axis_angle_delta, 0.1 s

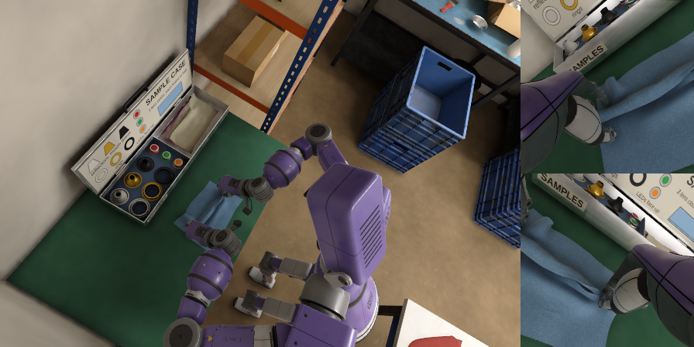R 438 -156 27, 2 0 -100, 100 -5 2, 0, tips 15 41 124, 16 56 126, 7 45 63, -10 43 56. L 449 25 15, 1 0 -100, -100 4 -1, 18, tips 13 -36 124, 21 -93 126, 6 -45 64, -10 -42 56. Base. Camera 395 263 1175, -3 -45 -89, -87 -42 25

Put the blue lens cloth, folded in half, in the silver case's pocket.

right position: 0.0 0.0 0.0; thumb: 0.4 2.9 -1.4; index: 0.6 -3.0 -1.5; middle: 0.0 0.0 0.0; ring: 0.0 -0.1 0.0
left position: 0.0 0.1 -0.1; rotation: 0.87 0.37 0.32 0.1; gripper: 2.0; thumb: 0.0 0.2 -0.1; index: 0.0 0.0 0.0; middle: 0.0 0.0 0.0; ring: 0.0 0.1 0.0
